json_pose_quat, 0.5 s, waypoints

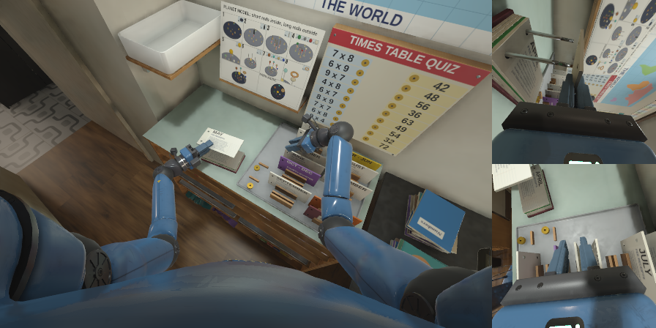R 623 -139 139, 29 57 -76, 89 -46 -1, 24. L 608 204 126, 72 -70 0, 0 0 100, 9. Base. Camera 99 6 821, 52 4 -85, 8 -100 0
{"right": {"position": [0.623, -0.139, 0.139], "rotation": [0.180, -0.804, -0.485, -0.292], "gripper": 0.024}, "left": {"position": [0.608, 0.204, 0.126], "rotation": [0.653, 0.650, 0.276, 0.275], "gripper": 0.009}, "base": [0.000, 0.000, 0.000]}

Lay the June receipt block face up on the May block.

{"right": {"position": [0.622, -0.140, 0.097], "rotation": [0.178, -0.804, -0.486, -0.293]}, "left": {"position": [0.608, 0.203, 0.113], "rotation": [0.653, 0.649, 0.274, 0.278], "gripper": 0.000}}
